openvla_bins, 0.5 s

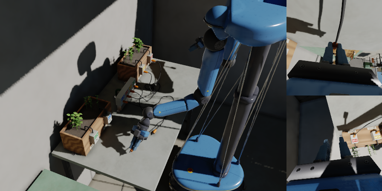R 387 -379 2212, -66 35 67, -38 61 -69, 30. L -59 305 1609, -41 90 11, 78 41 -46, 14. Base. Camera 1350, 1 -75 -66

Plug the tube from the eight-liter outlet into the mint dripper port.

128 128 128 128 128 128 81 109 99 114 124 178 179 0 128 128 128
